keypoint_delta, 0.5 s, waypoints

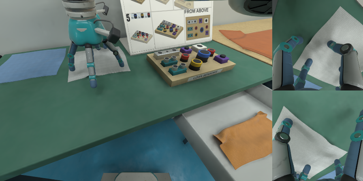R -118 176 276, -3 100 3, -98 -3 -18, 126, tips 0 -73 123, 96 0 108, 0 72 123, -95 0 110. L -164 177 420, 1 100 -3, 99 0 17, 50, tips 0 37 125, 49 0 125, 0 -27 126, -94 0 109. Base. Head 0 46. Camera 982, 0 72 70, 100 0 0

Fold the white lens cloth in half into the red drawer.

R500500500t500500500i500500500m500500500r497500497 L500500500575500513425500487t500536498i547500483m500454498r498500498 B500500500 E500500
